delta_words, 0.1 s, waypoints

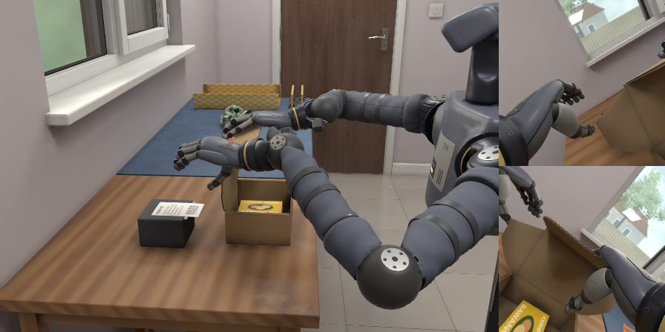R -17 389 1205, -61 79 -1, -79 -61 -3, 96, tips 15 -13 123, 21 106 124, 4 107 125, -12 107 122, -28 105 102. L -114 379 1006, -55 76 35, 74 63 -23, 59, tips 15 -10 125, 21 -84 125, 4 -84 126, -12 -85 122, -28 -87 109. Base. Camera 1368, 0 34 94, 100 1 0

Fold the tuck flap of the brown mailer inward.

R left 15 down 12 near 1 tipnear 1 tipleft 16t500500500i500499500m500499500r500500500l500500501 L right 1 up 1 tipaway 0 open 1t500501500i500500500m500500500r500500500 B500500500
